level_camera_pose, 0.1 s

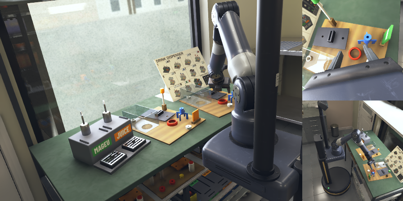R 352 532 1361, 31 75 58, 89 -1 -45, 66. Base. Camera 620, -5 37 93, 99 13 0
R588633590531575558589499455066 B500500500

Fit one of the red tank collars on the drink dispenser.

R589638592529575560590500457066
